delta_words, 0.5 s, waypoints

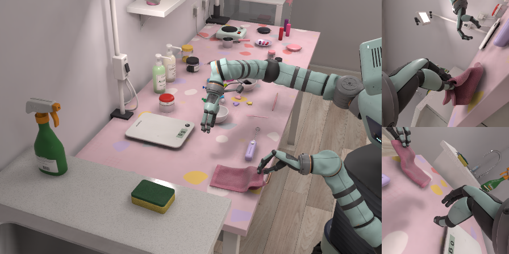R 72 829 1230, -6 99 -16, -40 -17 -90, 36, tips 12 15 104, 18 63 105, 3 64 105. L 222 849 1024, -79 60 -12, 61 75 -26, 0, tips 14 -29 107, 23 -41 105, 5 -40 106. Camera 917, 0 56 83, 100 -1 0

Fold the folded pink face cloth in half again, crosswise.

R right 0 close 1t500501500i500500500m500500500 L right 20 down 45 near 9 tipaway 4 tipleft 10t501474491i494511495m499507496
